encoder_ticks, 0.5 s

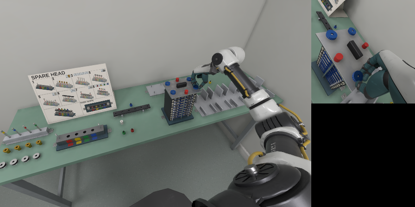R joints 21 61 90 71 -75 -18, 488 -521 243, 0 0 -100, 95 31 0, 11, tips 16 31 123, 18 65 126, 5 51 121, -11 43 56, -22 42 51. Torso joints 413. Base. Head -28 45. Camera 69 -51 713, 62 -32 -72, -47 -88 0
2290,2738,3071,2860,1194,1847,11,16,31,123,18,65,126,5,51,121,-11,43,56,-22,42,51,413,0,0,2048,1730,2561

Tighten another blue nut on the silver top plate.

2309,2726,3058,2884,1164,1785,22,16,24,123,15,70,125,4,62,123,-11,43,56,-21,42,51,413,0,0,2048,1731,2561
